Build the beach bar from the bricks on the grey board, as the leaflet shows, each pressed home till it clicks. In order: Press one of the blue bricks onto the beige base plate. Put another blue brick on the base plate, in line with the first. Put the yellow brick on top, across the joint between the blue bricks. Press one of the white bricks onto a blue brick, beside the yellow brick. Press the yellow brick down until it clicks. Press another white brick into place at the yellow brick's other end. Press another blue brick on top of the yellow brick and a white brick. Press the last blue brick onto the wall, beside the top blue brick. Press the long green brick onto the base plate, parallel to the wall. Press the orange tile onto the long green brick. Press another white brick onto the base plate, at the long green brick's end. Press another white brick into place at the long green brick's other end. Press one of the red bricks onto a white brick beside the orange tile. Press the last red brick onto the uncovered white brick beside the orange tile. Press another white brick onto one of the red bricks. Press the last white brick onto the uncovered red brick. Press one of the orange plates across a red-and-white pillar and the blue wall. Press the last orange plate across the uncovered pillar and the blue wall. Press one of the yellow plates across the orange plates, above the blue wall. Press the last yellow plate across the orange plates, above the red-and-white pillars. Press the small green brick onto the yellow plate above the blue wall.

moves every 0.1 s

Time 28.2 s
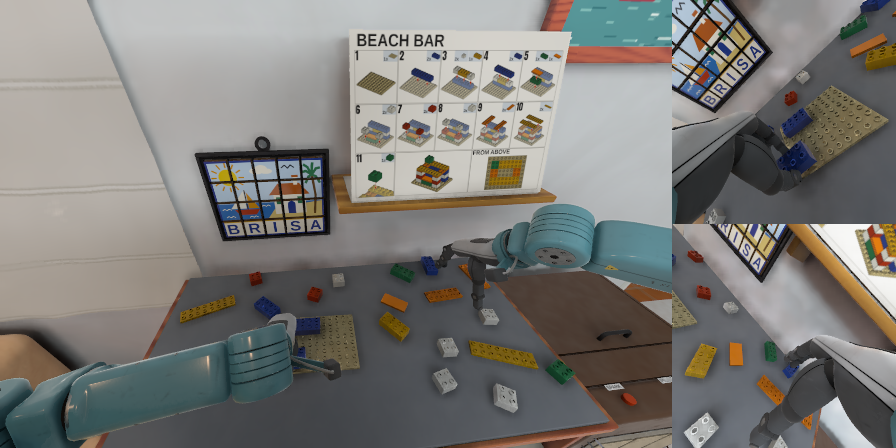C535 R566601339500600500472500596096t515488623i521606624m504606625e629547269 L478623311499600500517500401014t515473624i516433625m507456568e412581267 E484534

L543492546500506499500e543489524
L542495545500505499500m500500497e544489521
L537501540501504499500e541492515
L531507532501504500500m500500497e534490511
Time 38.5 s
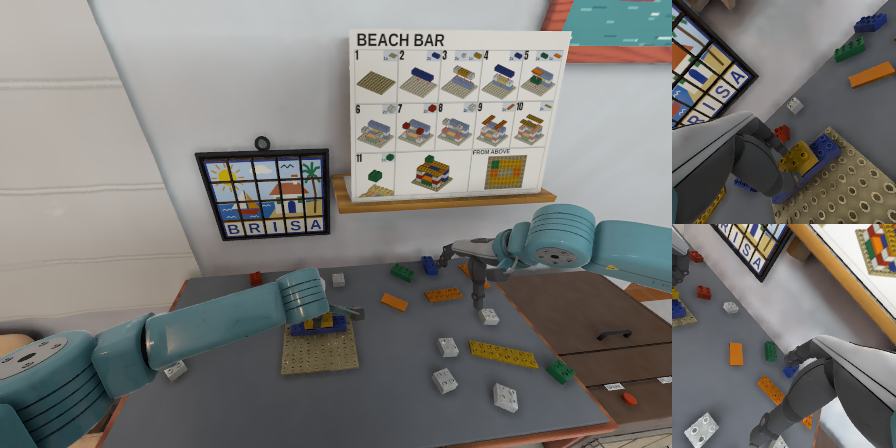C535 R566601339500600500472500596096t515488623i521606624m504606625e629547269 L490623334500600500508500400015t515476624i515435625m507456563e426574276 E484534

L500502500
hold
L500502500
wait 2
L500500500
L500499500
L500499500500501500500
L500499500500502500500
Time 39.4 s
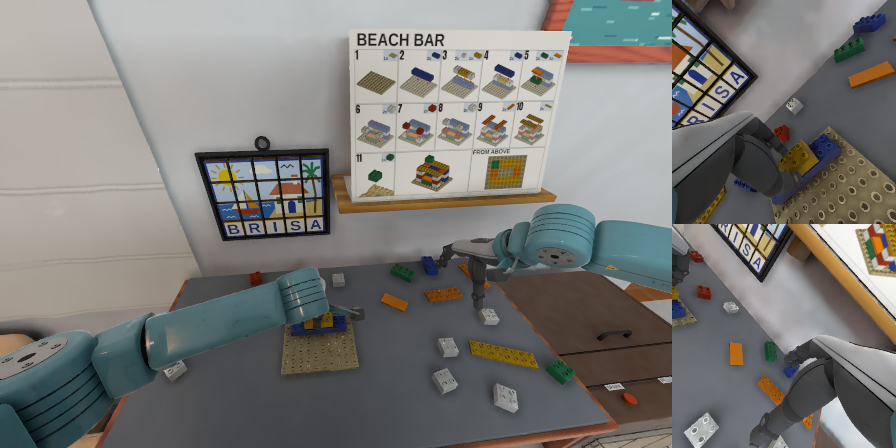C535 R566601339500600500472500596096t515488623i521606624m504606625e629547268 L490623334500600500507500400015t515476624i515435625m507456563e426574276 E484534

L500500500
L500501500
L500502500
L500503500
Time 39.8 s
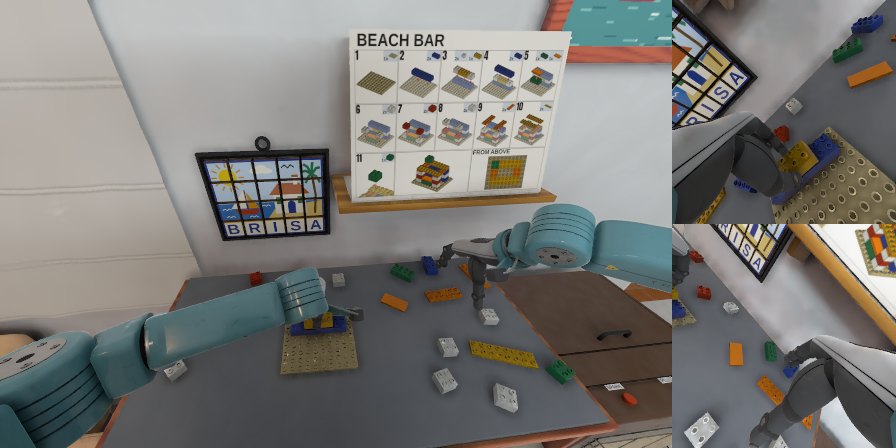C535 R566601339500600500472500596096t515488623i521606624m504606625e629547269 L490623334500600500506500400015t515476624i515435625m507456563e426574276 E484534

hold
hold
L500507500t501476493i504524492m500499500
L500511499t502471490i505528488
L500514499t502470490i505529488
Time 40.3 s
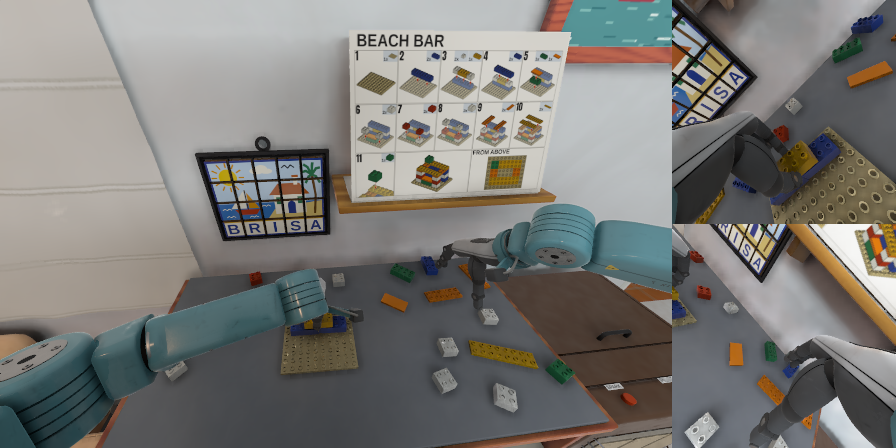C535 R566601339500600500472500596096t515488623i521606624m504606625e629547269 L490624335500600501506501400015t515475624i515435625m507455563e426574276 E484534

L500517500
L500517499t503470490
L501514499
L500508499
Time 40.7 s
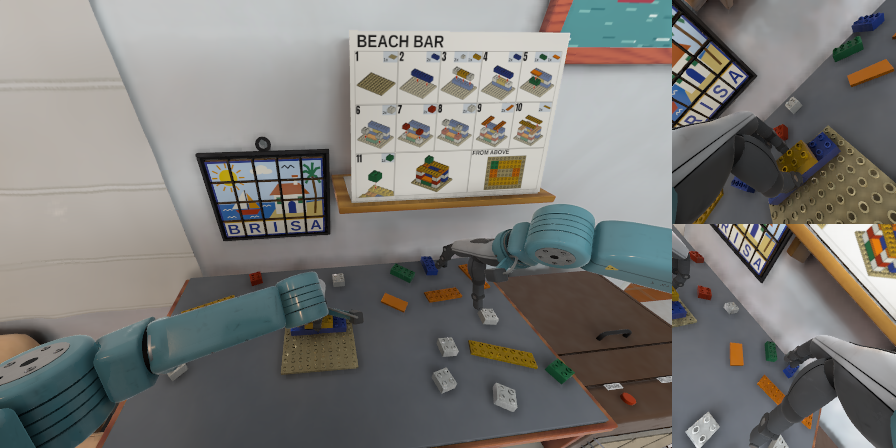C535 R566601339500600500472500596096t515488623i521606624m504606625e629547269 L490625335501600501507501400015t515476624i518436625m507455563e426575276 E484534

L500503499
L501503499
hold
hold
hold
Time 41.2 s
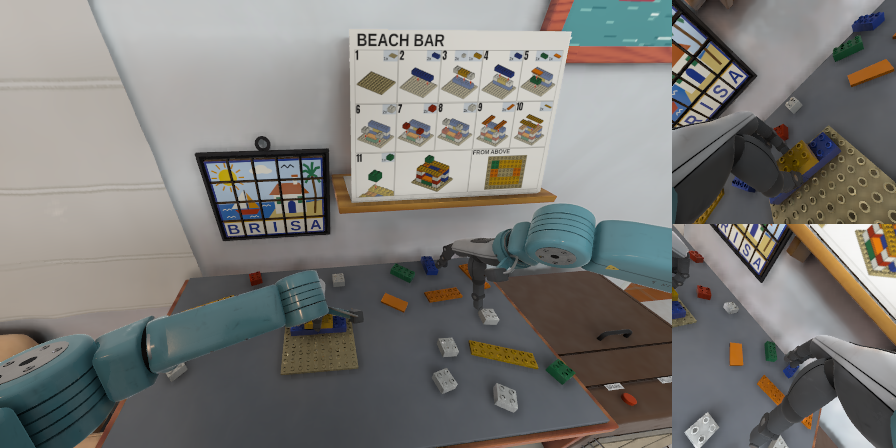C535 R566601339500600500472500596096t515488623i521606624m504606625e629547269 L490625334500600501507501400016t516476624i518436625m507455563e426575276 E484534

L501510499e501500500
L501515499
L501515499
hold
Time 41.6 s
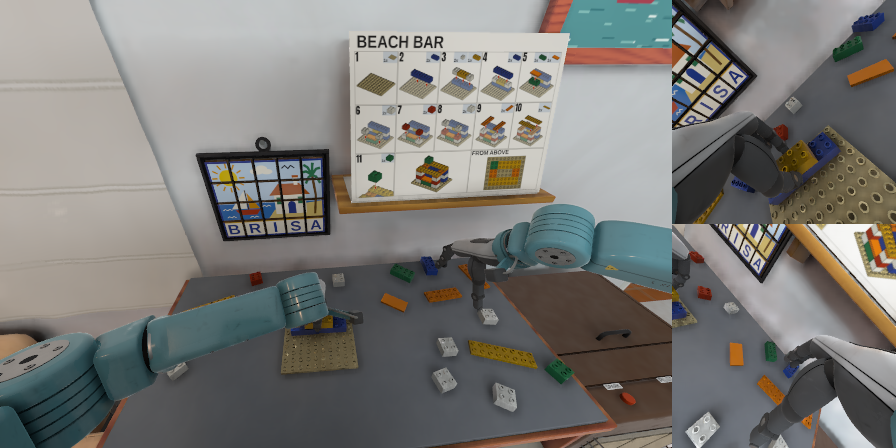C535 R566601339500600500472499596096t515488623i521606624m504606625e629547269 L490625335500600501507501400015t515476624i518436625m507455563e426574276 E484534

L501509499
L500503499
L501502499
L501503499
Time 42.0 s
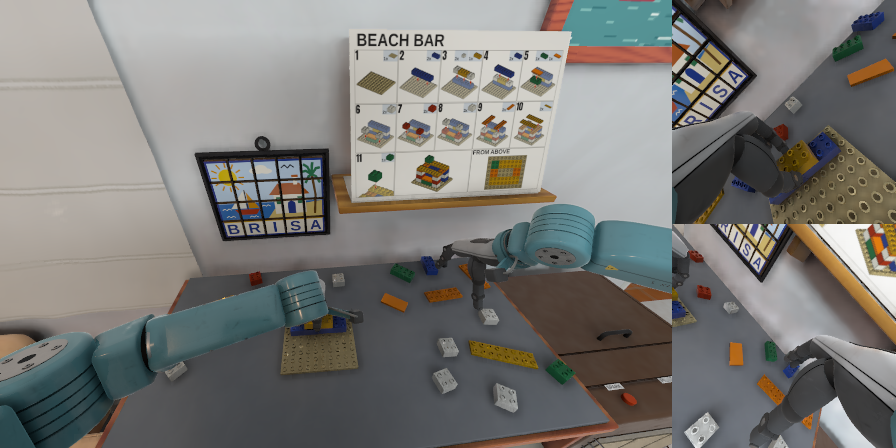C535 R566601339500600500472500596096t515488623i521606624m504606625e629547269 L490625334500600500507500400016t516476624i518436625m507455563e426574276 E484534

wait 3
L501503499t501484496i501515495
L501502499t500499500i500501500
L501501499t500501500i500499500
L501500500t500502500i500499500
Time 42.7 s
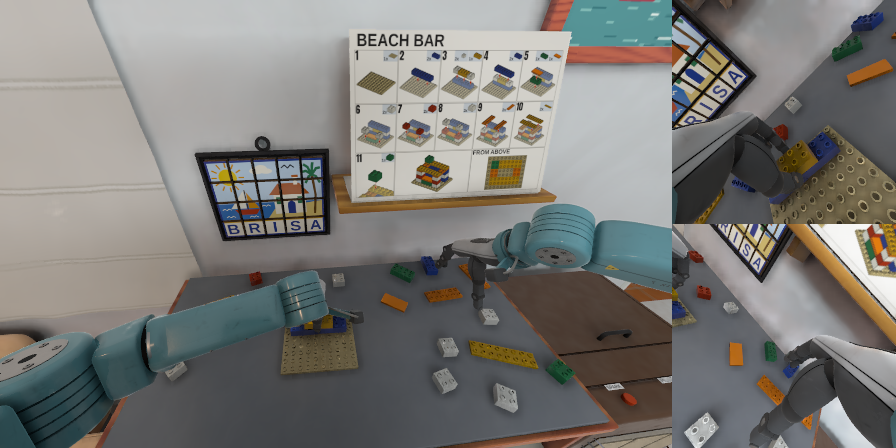C535 R566601339500600500472500596096t515488623i521606624m504606625e629547269 L490625334500600500506500400018t515477624i518434626m507455563e426574276 E484534

L501497500t500502500i500499500
L500493500t500503500i500498500
L495488498500501500500t500508500i500490500m500501504
L488485496500503500500t500509500i499487500m500501506
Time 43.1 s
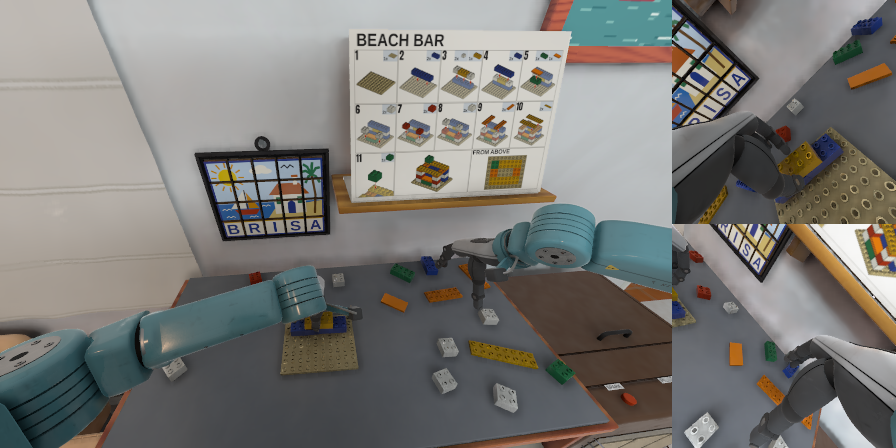C535 R566601339499600500472500596096t515488623i521606624m504606625e629547268 L489621334500600500505500400026t515483624i518428626m507456565e425573276 E484534

L476487493500507500500t500506500i498489500
L463491489500511500500m499500506
L450496484500515500500m499500505e443492476
L443501481499518500500m500500505e438490467
